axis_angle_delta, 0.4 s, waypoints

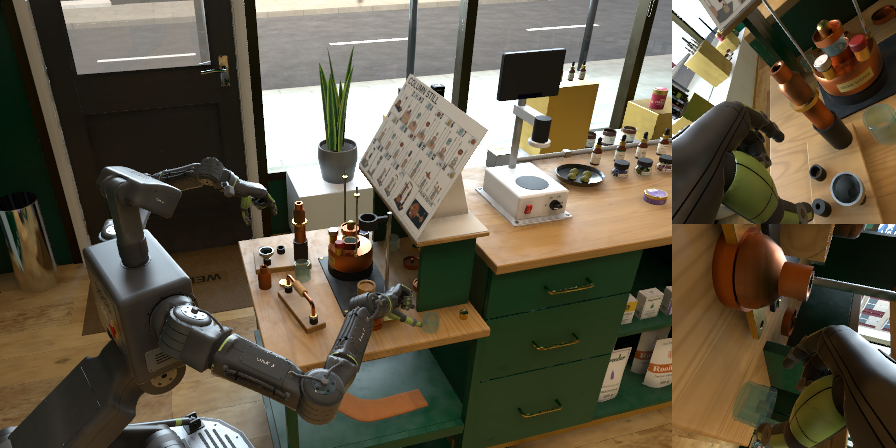R 645 -297 51, 73 -40 -55, 48 88 -1, 43, tips 15 7 125, 15 86 126, 6 44 74, -10 40 66, -22 39 60. L 468 216 185, 17 -3 -99, -97 18 -17, 48, tips 15 -4 124, 15 -90 126, 7 -44 74, -10 -40 66, -22 -40 59. Base. Camera -263 -1205 1074, 50 70 -50, 81 -59 -1

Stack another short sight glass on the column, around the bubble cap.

right position: 3.7 -2.5 -1.9; rotation: -0.30 -0.91 0.30 2.5; gripper: 4.3; thumb: 0.0 0.0 0.0; index: 0.0 -0.1 0.0; middle: 0.0 0.0 0.0; ring: 0.0 0.0 0.0; little: 0.0 0.0 0.0
left position: 0.0 0.0 0.0; rotation: -0.44 -0.08 0.90 0.1; gripper: 4.8; thumb: 0.0 0.1 0.0; index: 0.0 0.0 0.0; middle: 0.0 0.0 0.0; ring: 0.0 0.0 0.0; little: 0.1 0.0 0.0
